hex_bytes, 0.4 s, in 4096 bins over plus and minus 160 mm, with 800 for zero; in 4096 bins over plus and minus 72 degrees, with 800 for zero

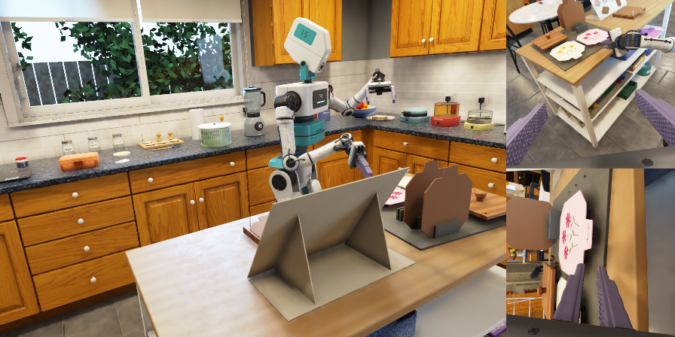R 487 481 1468, 15 43 -89, -7 90 42, 18. L 736 222 2047, -22 50 -84, -96 3 27, 128. Base. Camera 535, -2 28 96, 100 6 0

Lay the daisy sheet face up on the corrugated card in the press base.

7F88027F6800800800DCC80080080080080080000099C828920
